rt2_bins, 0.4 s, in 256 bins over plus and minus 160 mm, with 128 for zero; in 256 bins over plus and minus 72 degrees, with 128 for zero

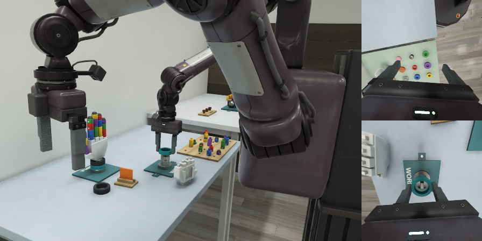R 441 -277 83, 0 0 -100, 100 -6 0, 53. L 444 310 270, 0 0 -100, -91 41 0, 110. Base. Camera 98 725 466, 27 -93 -24, -96 -29 5

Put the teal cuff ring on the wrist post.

0 128 127 118 128 128 128 155 128 128 128 128 128 128 0 128 128 128
